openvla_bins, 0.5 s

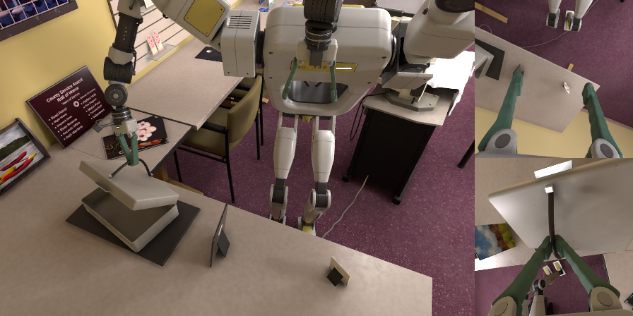R -385 14 1143, 11 93 35, -80 -12 59, 1. L 209 -182 899, 3 72 69, 99 9 -13, 124. Camera 1035, -3 -72 -69

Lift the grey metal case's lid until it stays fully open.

157 104 154 72 99 158 0 128 128 128 128 128 128 255
